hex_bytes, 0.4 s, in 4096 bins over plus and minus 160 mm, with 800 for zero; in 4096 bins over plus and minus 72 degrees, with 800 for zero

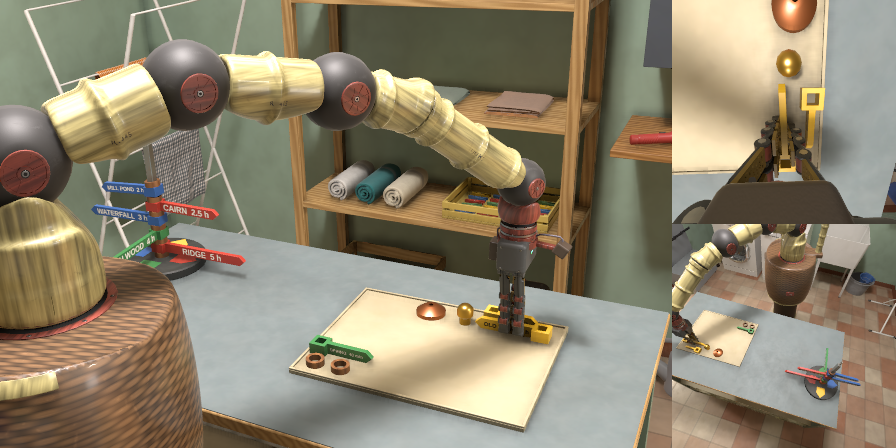R 299 763 1296, 0 100 0, 44 0 90, 9. Base. Camera 1619, -2 39 92, 100 4 0

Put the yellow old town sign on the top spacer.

90480F5637FD7FF844FFF800800800
